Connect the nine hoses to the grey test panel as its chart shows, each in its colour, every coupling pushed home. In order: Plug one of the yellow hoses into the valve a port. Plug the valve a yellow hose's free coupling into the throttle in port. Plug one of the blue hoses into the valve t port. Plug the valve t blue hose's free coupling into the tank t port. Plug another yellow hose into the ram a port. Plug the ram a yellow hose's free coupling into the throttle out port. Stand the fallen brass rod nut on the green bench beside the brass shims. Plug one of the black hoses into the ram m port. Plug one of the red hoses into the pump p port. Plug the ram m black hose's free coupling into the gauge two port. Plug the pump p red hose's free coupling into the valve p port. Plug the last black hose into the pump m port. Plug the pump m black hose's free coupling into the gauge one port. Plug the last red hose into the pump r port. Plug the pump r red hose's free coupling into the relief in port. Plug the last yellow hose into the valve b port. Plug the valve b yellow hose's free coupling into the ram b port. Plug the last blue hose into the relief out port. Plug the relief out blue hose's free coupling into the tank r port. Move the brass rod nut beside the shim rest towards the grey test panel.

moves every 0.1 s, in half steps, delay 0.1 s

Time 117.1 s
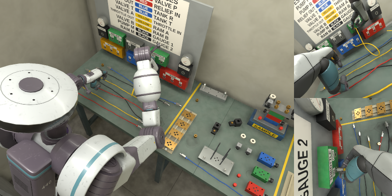C554 R509763517490549587542581459000t523544653i524574654m509556579e511771386 L432785491519594529448534422018t525469633i525415635m509446592e352806380

R503500506i510455474
R506498511
R508498515
R511498518t509544477i511453473m500500499
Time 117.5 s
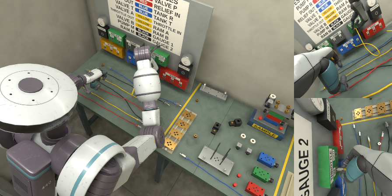C554 R509763518490549587542581459000t522547652i524575654m509556579e511770386 L432785490519594529448534422018t525469633i525415635m509446592e352806380

R512498522
R512498524t508544476i510453474
hold
hold
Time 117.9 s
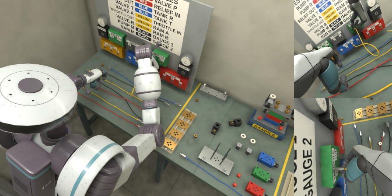C554 R510762519490549586541581459000t519549651i523577655m509556578e511769388 L432784490519594529448534422018t525469633i525415635m509446592e352806380

hold
hold
R504502510
R499502506
R496502503
